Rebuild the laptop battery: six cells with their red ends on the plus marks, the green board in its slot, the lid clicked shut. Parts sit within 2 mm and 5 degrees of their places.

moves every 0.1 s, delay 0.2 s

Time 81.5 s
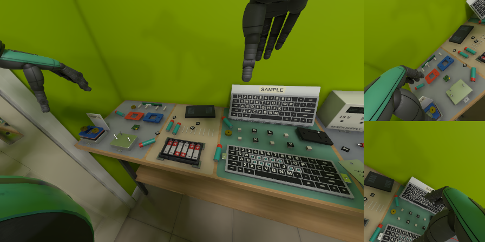C540 R532526318500600499546501589096t515488623i521606624m504606625r487607622l472604602e585499244 L412539334501600500455500411096t515512623i521394624m504394625r487393622l472396602e375547258

hold
R500495499 L499495499e502506506
R499486498501500500500e498491498 L498487498501500500500e506507516
R498478498e497485497 L498479498e508502520
R499478498e496482497 L499477498e509496519
R500482500e496482496 L500480500e509493516
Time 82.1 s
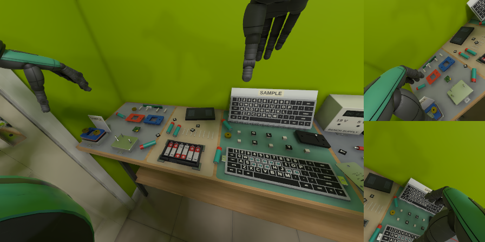C539 R533525319500600500547500589096t515488623i521606624m504606625r487607622l472604602e585501245 L413539335501600501454501411096t515512623i521394624m504394625r487393622l472396602e377553263

R502492502499500500500e498489499 L501489501e510499515
R502500503e499498501 L501498502499499501500e510506514
hold
hold
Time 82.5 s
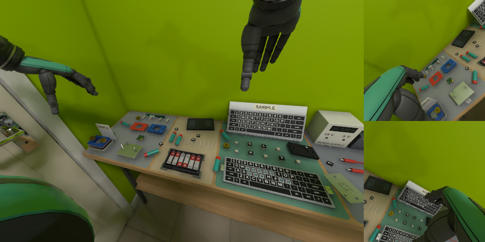C537 R536529324500600499547501588096t515488623i521606624m504606625r487607622l472604602e586504248 L416542340501600500454501411096t515512623i521394624m504394625r487393622l472396602e383561276

hold
hold
B500499497
B501497487
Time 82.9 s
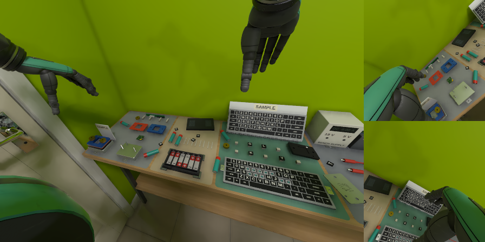C537 R535529324500600499547501588096t515488623i521606624m504606625r487607622l472604602e586504248 L416542340500600500454500411096t515512623i521394624m504394625r487393622l472396602e385562277

B502493471
B504488455
B505485442
B505483435
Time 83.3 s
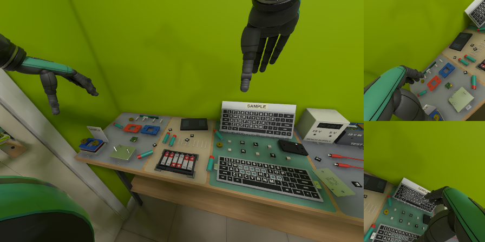C537 R536529324500600499547501588096t515488623i521606624m504606625r487607622l472604602e586504250 L416543340501600500454500411096t515512623i521394624m504394625r487393622l472396602e384562275

B504482433
B504483437
B504486446
B503490458
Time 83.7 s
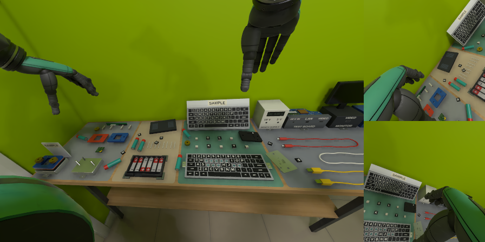C537 R535529324500600499547501588096t515488623i521606624m504606625r487607622l472604602e584504250 L416542340500600500454500411096t515512623i521394624m504394625r487393622l472396602e382562274

B502494474
hold
hold
B500500500
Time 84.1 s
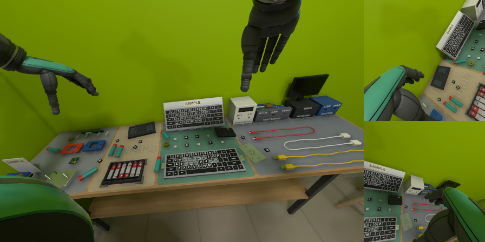C537 R535529324500600499547501588096t515488623i521606624m504606625r487607622l472604602e585504248 L416542340500600500454500411096t515512623i521394624m504394625r487393622l472396602e383562277

Lm500503500
Li498500500m500520498r500513502l500503502
Li496500500m500547483r501546492l502524507
Li495500500m502555459r502561468l506556494
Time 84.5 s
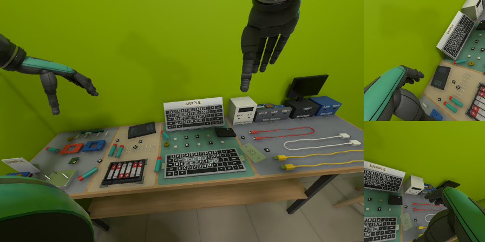C537 R535529324500600499547501588096t515488623i521606624m504606625r487607622l472604602e586504248 L416542340500600500454500411096t515512623i521394624m504396625r487394622l472396602e385562277

Lm502539454r502549450l507560465
Li498500500m502515468r502521458l504537454
Ll501508467
Lm500500496l500499486
